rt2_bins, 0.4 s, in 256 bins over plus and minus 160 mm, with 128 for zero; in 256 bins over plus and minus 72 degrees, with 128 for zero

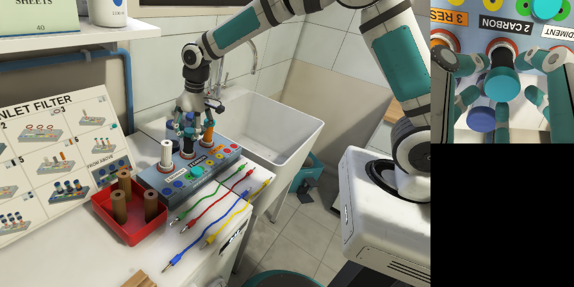R 631 -81 144, 0 0 -100, 89 45 0, 56, tips 0 -36 146, 34 -11 147, 21 29 147, -21 29 147, -34 -11 147. Base. Camera 350 576 599, 23 -79 -57, -92 -36 14

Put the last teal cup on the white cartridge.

0 116 142 152 128 128 130 165 128 128 128 128 128 128 128 128 128 128 128 128 128 128 128 128 128 128
